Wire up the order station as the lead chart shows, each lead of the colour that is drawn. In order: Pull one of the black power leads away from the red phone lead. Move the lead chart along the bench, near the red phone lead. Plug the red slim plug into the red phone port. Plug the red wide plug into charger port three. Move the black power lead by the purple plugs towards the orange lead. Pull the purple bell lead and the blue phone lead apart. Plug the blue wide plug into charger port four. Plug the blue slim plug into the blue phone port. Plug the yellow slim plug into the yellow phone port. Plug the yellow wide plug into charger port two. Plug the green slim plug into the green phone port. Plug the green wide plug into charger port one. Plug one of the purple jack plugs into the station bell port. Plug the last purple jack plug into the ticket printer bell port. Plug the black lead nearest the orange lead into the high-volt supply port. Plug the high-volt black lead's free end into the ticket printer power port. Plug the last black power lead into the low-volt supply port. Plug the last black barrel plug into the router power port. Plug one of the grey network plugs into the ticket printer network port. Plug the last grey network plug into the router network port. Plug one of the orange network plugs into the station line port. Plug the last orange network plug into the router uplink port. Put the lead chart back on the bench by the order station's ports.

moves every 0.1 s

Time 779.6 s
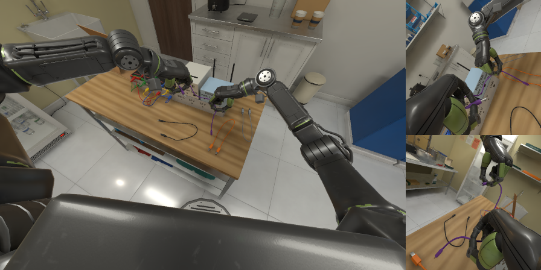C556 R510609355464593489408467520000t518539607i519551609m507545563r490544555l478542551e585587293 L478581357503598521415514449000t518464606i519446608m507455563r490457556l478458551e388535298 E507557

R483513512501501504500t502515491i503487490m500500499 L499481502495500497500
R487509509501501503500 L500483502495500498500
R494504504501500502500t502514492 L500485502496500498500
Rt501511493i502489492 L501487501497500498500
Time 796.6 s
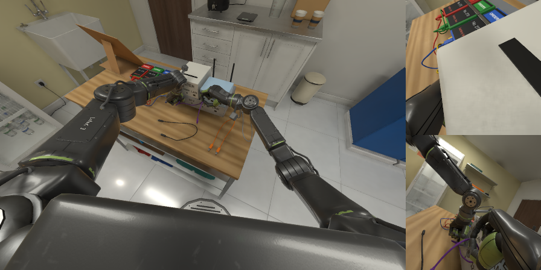C556 R497614375434570527442430542000t518538607i520551609m507545563r490544555l478542551e570604284 L464641403534593515589473463000t516463606i519446608m507455563r490457556l478458551e437566320 E507557

L500498498
L500498499t503484490i503516489
Lt501494497i501506497
Lt500501500i500499500
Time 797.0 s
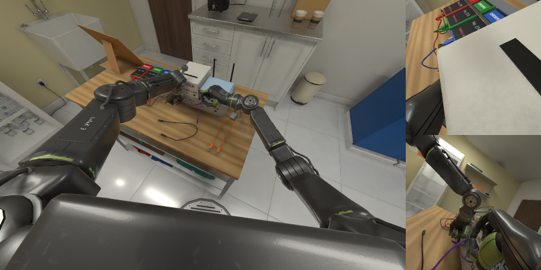C556 R497614375434570527442430542000t518538607i520551609m507545563r490544555l478542551e570604285 L464641403534593515589473463000t515464606i519446609m507455563r490457556l478458551e437566320 E507557

Lt500503500i499497500
Lt500505500i499495500
Lt502509501i499490499m500501505r500502504l501502502
Lt502506501i499492499m500502507r500501504l500501503
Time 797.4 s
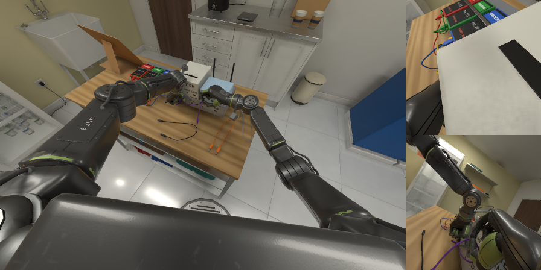C556 R497614375434570527442430542000t518538607i520551609m507545563r490544555l478542551e570604284 L464641403534593515589473463009t516471607i518438608m507456566r490458558l479459552e437566320 E507557

L500498498t502501500i500496499m500502507r500502507l501502506
L500497497m499500506l500501504
L496490495m499500504r500500504e494491502
L492483491m500500503r500500502l500500502
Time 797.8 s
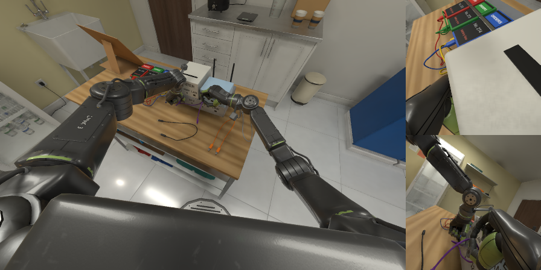C556 R497614375434570527442430542000t518538607i520551609m507545563r490544555l478542551e570604284 L463638402534593515589473463009t517470606i518436608m506457573r490459564l478460557e435564320 E507557

L489483485r500500502
L488487479r500500502l500500502
L487488477
L488489477r500500501
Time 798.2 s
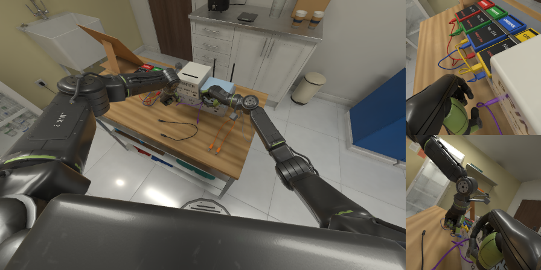C556 R497614375434570527442430542000t518538607i520551609m507545563r490544555l478542551e570604284 L458633394534593515589473463009t517470606i518436608m507457574r490459566l478460559e422558319 E507557

L490490480
L493492483
L496495490
hold
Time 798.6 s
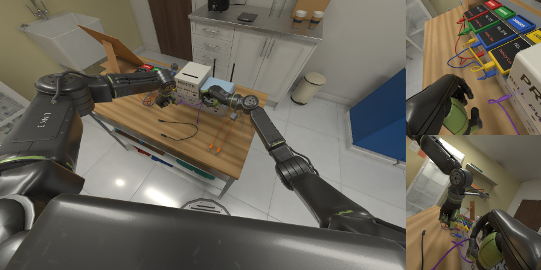C556 R497614375434570527442430542000t518538607i520551609m507545563r490544555l478542551e570604285 L455631389534593515589473463009t517470606i518436608m507457574r490460566l478460559e413556316 E507557

L501498499
hold
hold
hold
L495488494
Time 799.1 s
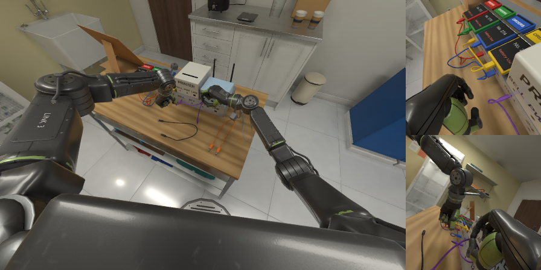C556 R497614375434570527442430542000t518538607i520551609m507545563r490544555l478542551e570604285 L455631389534593515589473463009t517470606i518436608m507457574r490460566l478460559e413555316 E507557

L489478489
L485471484500501501500e479481491
L485470478500504502500t500502500i499498500
L490476472499511505500
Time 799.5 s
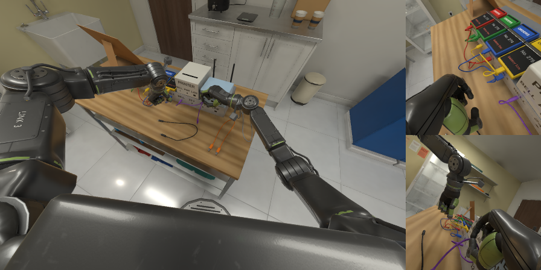C556 R497614375434570527442430542000t518538607i520551609m507545563r490544555l478542551e570604284 L449620382533593514588475460009t517470606i518435608m507457574r490460566l478460559e404549312 E507557

R500498499 L496487466498518508500
R497495499 L502495463498522511500
R493491498 L505500462498524512500
R490488497 L505502465498525512500e491494493
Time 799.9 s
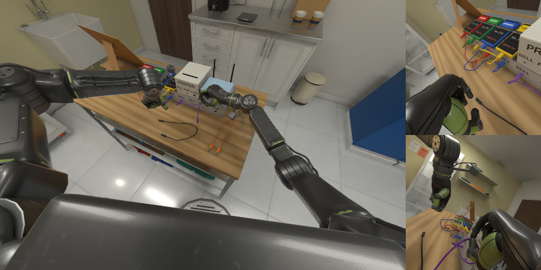C556 R495612375434570527442430542000t518538607i520551609m507545563r490544555l478542551e570604285 L449617367521598503575486435011t517472606i517434608m507457574r490460566l478460559e396546306 E507557

R488487497e500496505 L505502468498526513500e494493495
R487487498e499495506 L504502473499525513500e497494497
R487487498 L504501477499525513500
R486486498 L505500482499525512500
